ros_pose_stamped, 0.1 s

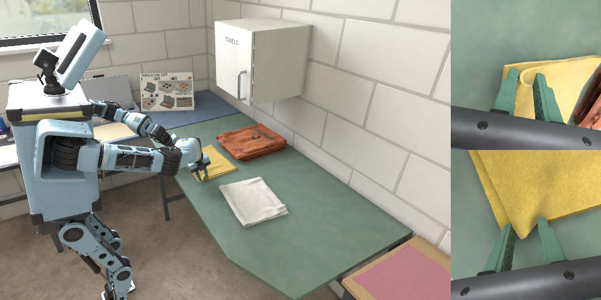R 560 -78 26, 20 -1 -98, 98 -5 20, 29. L 556 199 29, 58 -2 -82, 81 -5 58, 20. Base. Camera 34 -1202 950, 43 73 -52, 86 -52 -1
right_pose: {position: {x: 0.5598, y: -0.0776, z: 0.0256}, orientation: {x: 0.720, y: 0.687, z: 0.070, w: 0.074}}
right_gripper: {position: 0.0295}
left_pose: {position: {x: 0.5562, y: 0.1989, z: 0.0287}, orientation: {x: 0.691, y: 0.656, z: 0.212, w: 0.218}}
left_gripper: {position: 0.0201}
base: {forward: 0.0000, left: 0.0000, turn_left: 0.000}

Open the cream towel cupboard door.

right_pose: {position: {x: 0.5599, y: -0.0775, z: 0.0258}, orientation: {x: 0.720, y: 0.687, z: 0.070, w: 0.074}}
right_gripper: {position: 0.0349}
left_pose: {position: {x: 0.5555, y: 0.1991, z: 0.0297}, orientation: {x: 0.692, y: 0.655, z: 0.210, w: 0.220}}
left_gripper: {position: 0.0236}
base: {forward: 0.0001, left: 0.0001, turn_left: 0.000}
